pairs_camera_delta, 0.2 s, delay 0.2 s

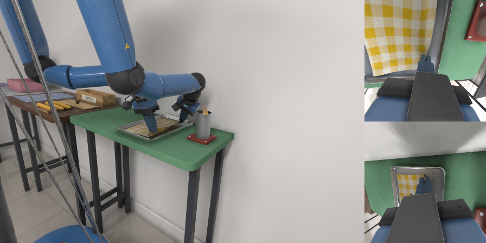R 3 -15 907, -23 62 75, 81 54 -20, 3. L -116 29 758, 25 91 34, 77 3 -64, 2. Camera 289, 5 -95 -30

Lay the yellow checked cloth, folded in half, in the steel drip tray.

R: position x=+1 y=+2 z=+0 grip=+3 | L: position x=+1 y=+2 z=+0 rotation rx=-0.1 ry=+0.1 rz=-0.1 grip=-2
